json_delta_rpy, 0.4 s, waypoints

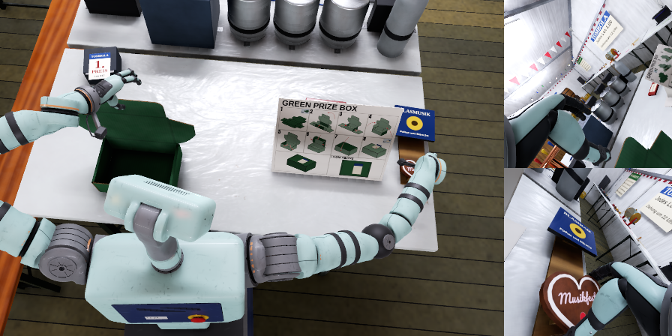R 418 -760 821, 0 0 -100, 75 -66 0, 81, tips 13 -19 99, 18 91 103, 4 92 104. L 459 120 1212, 34 -24 -91, -74 53 -42, 60, tips 13 -3 105, 18 -76 105, 3 -75 105. Base. Camera -142 -161 2111, 40 -2 -91, -2 -100 2

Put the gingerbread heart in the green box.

{"right": {"position": {"x": 0.2, "y": -0.3, "z": -0.3}, "grip": 0.96, "thumb": {"thumb_x": 0.0, "thumb_y": 3.1, "thumb_z": 0.9}, "index": {"index_x": -0.1, "index_y": -1.8, "index_z": 0.3}, "middle": {"middle_x": 0.0, "middle_y": -3.5, "middle_z": 0.8}}, "left": {"position": {"x": 0.2, "y": -0.1, "z": -0.1}, "grip": 0.75, "thumb": {"thumb_x": 0.1, "thumb_y": 0.8, "thumb_z": -0.8}, "index": {"index_x": 0.0, "index_y": -0.2, "index_z": 0.0}, "middle": {"middle_x": 0.0, "middle_y": -0.2, "middle_z": 0.0}}, "base": {"forward": 0.1, "left": 0.1, "turn_left": 0.0}}
